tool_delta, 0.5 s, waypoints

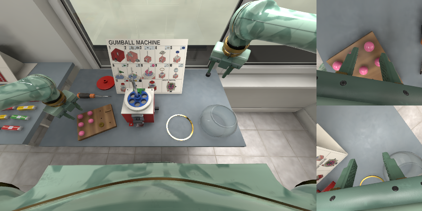R 261 329 362, 11 98 18, 87 -1 -49, 54. L -420 483 237, -8 100 2, 37 1 93, 44. Base. Head 0 60. Camera 557, 0 86 50, 100 0 0

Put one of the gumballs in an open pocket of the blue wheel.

R500500500 L498500538500499500500 B500500500
